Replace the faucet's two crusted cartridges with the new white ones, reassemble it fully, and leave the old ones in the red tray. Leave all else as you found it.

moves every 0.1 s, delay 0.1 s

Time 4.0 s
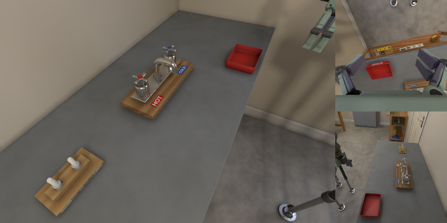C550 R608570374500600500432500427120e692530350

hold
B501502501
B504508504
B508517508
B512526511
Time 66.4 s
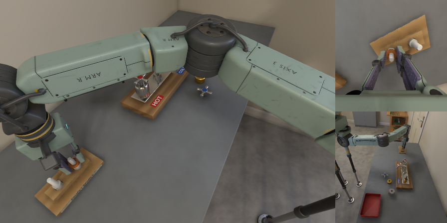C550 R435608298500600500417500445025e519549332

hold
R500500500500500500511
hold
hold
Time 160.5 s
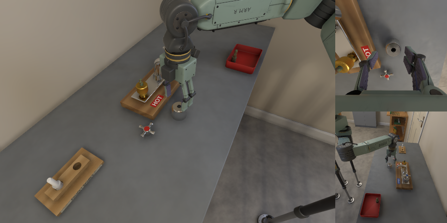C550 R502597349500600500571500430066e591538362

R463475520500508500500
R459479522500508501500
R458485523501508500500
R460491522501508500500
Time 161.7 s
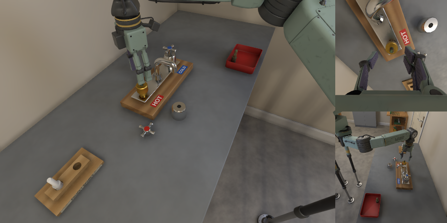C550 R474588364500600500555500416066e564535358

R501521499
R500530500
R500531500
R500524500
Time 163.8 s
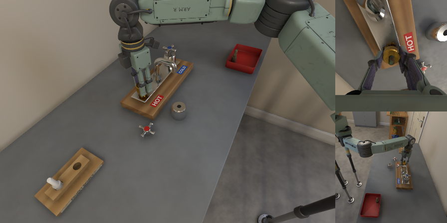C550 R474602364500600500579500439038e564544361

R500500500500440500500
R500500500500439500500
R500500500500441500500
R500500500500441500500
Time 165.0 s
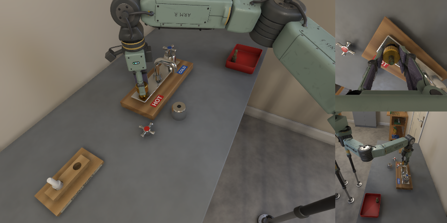C550 R475602364500600500464500593038e564551362

R500499500500439500500
R500499500500440500500
R500499500500440500500
R499499500500441500500
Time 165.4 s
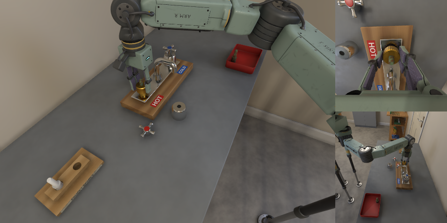C550 R475602364500600500406499533038e564553362

R499499500500439500500
R500499500500439500500
R500499500500440500500
R500499500500440500500
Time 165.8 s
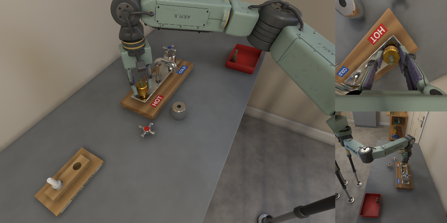C550 R475602364500600500414500448038e564554362

R500499500500445500500
R500499500500464500500
hold
hold
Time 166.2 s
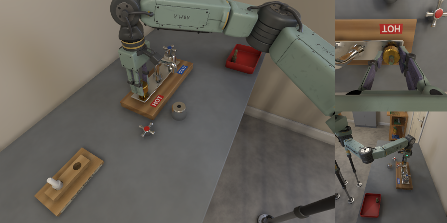C550 R475602364500600500452500412038e564554362

R500499500
R500499500500500500510
R500499500500501500507
R500499500500506500500
R500500500500525500500
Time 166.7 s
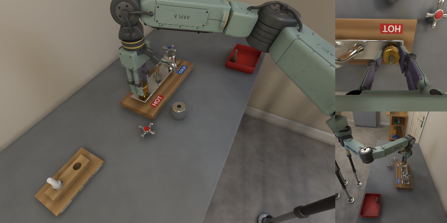C550 R474601364500600500451500413046e564554362

R500501500500546500500e499500500
R500501500500557500500
R500501499500560500500
R501500500500560500500
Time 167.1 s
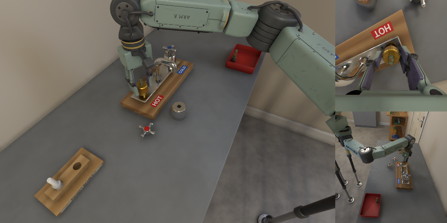C550 R474602364500600500408500461046e564554362

R500500500500560500500
R500500500500561500500
R500500499500559500500e500500500
R500500500500559500500
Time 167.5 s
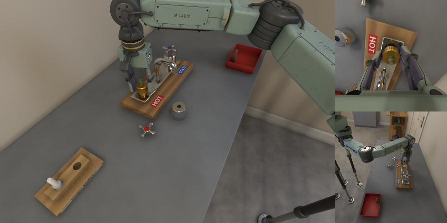C550 R475602364500600500411500545046e564552362

R500501500500560500500
R500500500500560500500
R500500500500560500500
R500500500500559500500
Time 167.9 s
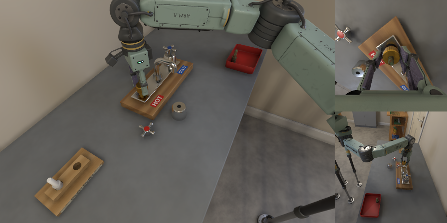C550 R475602364500600500475500597046e564551362

R499500500500560500500
R499499500500560500500
R500500500500559500500
R500500500500559500500
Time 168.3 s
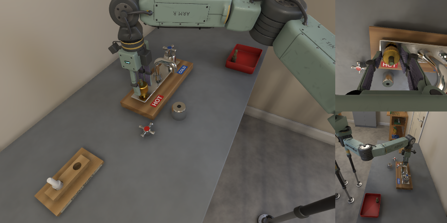C550 R474602364500600500558500581046e564548361

R500500500500560500500e501498500
R500500500500559500500
R500500500500559500500
R500500501501560500500
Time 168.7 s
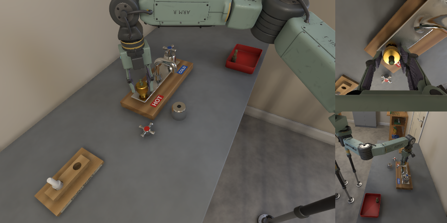C550 R474602364500600500600500509046e564546361

R500500501500560500500
R500500500500559500500
R500499500500555500500
R500500500500536500500
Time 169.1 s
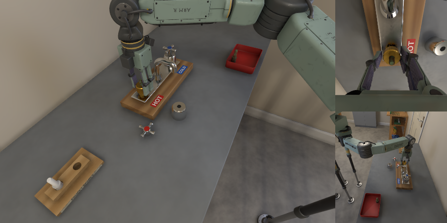C550 R474602364500600500571500430046e564543361

R500500501500513500500
hold
hold
R500500499500499500484
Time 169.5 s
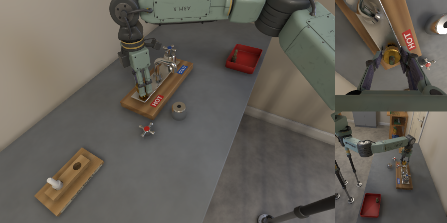C550 R474602364500600500555500416046e564542360

hold
R500500500500496500500
R500500500500490500500
R500500500500471500500
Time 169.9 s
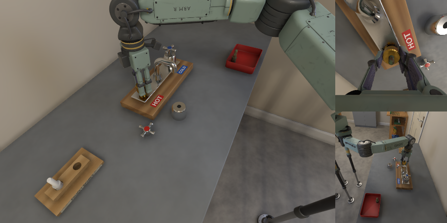C550 R474602364500600500559500419039e564543360

R500500500500452500500
R500500500500443500500
R500500500500442500500
R500499500500441500500
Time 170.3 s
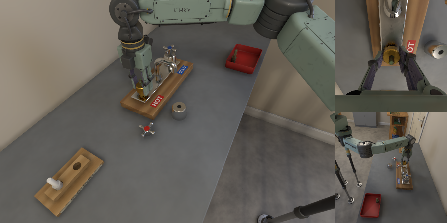C550 R474602364500600500596500473039e564545361

R500499500500440500500
R500499500500440500500e500511502
R500499500500440500500
R500499500500442500500
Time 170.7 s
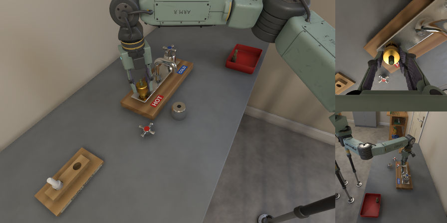C550 R474602364500600500583500555038e564549362

R500499500500440500500
R500499500500441500500
R500499500500442500500
R499499500500441500500
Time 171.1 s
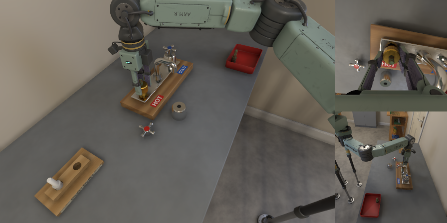C550 R475602364500600500513500599038e564551362

R499499500500440500500
R499499500500440500500
R500499500500442500500
R500499500500442500500
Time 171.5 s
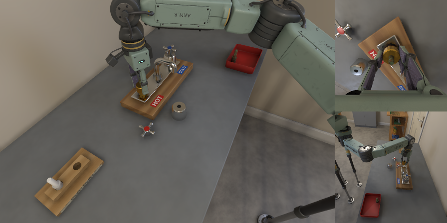C550 R475602364500600500434500575038e564552362

R500499500500441500500
R500499500500441500500
R500498500500441500500
R500498500500440500500
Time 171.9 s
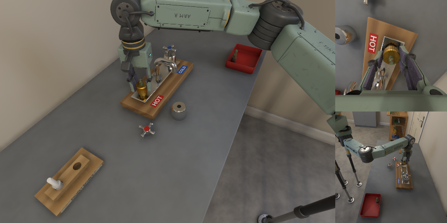C550 R475602364500600500400500499038e564553362

R500498500500441500500
R500498500500441500500
R500498500500444500500
R500498500500464500500
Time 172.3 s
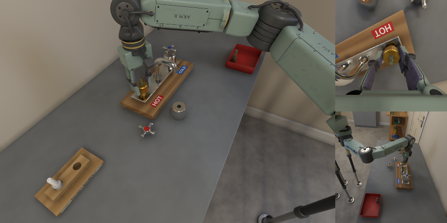C550 R475602364500600500434500425038e564554362

R500498500500486500500
hold
hold
R500498500500501500510
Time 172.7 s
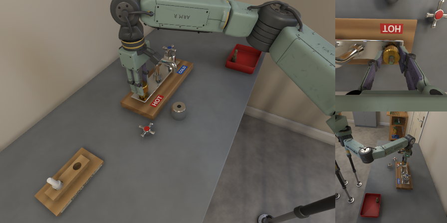C550 R474602364500600500452500412038e564554362

R500498500500506500507e499503500
R500499500500526500500
R500502499500546499500
R501501499500557499500
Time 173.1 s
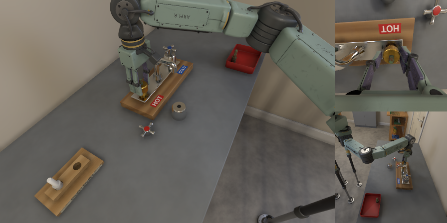C550 R474601364500600500432500427046e564554362

R501501499500559500500
R500501500500560500500
R500501500500561500500
R500500500500560500500
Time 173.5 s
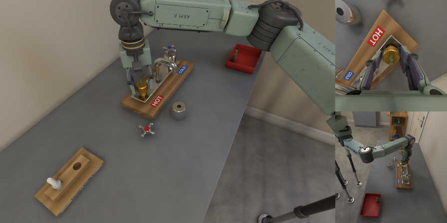C550 R475601364500600500400500503046e564553362

R500500500500560500500
R500500500500560500500e500500500
R500500500500560500500
R500500500500559500500
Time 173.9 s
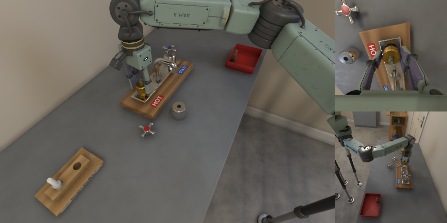C550 R475602364500600500438500578046e564552362

R500500500500559500500
R500500500500559500500
R499500500500559500500
R499500500500561500500
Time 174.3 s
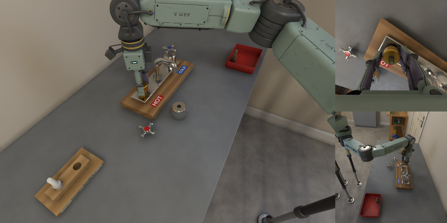C550 R475602364500600500518500598046e564550362

R500500500500560500500
R500500500500559500500
R500500500500560500500e500495499
R500499500500561500500
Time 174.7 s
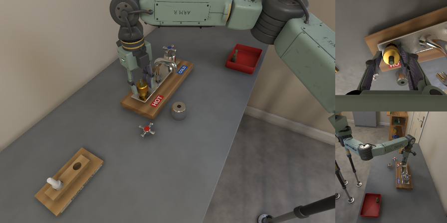C550 R474602364500600500587500550046e564547361

R500499501500559500500
R500500501500559500500e500494499
R500500500500559500500
R500500500500559500500
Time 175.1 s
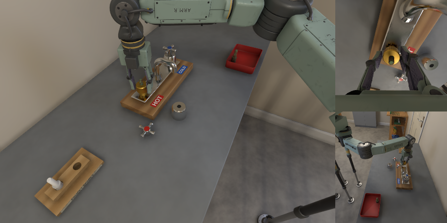C550 R474602364500600500594500465046e565545361

R500500500500555500500
R500500500500536500500
hold
hold
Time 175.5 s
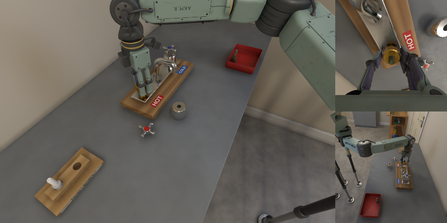C550 R474601364499600500555501417046e565542360

hold
R500500500500500499484
R500500501500499499500
R500500501500496500500
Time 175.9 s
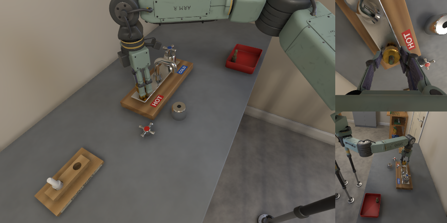C550 R474601364500600500556500417041e564542360

R500500500500489500500
R500500501500471500500e500508502
R500500500500453500500
R500500500500443501500
